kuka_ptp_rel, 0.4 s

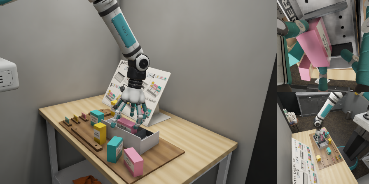R joints 20 53 93 -5 42 55, 546 -194 106, -17 0 -99, 31 -95 -5, 81, tips 0 -50 146, 96 -31 142, 26 35 146, -30 42 147, -89 -29 145. Torso joints 885. Base. Camera -63 -767 518, 72 62 -32, 67 -74 4

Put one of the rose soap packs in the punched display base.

PTP_REL {A1 -0.07, A2 1.96, A3 -0.96, A4 -0.09, A5 -1.00, A6 0.20}
GRIP(65.9)
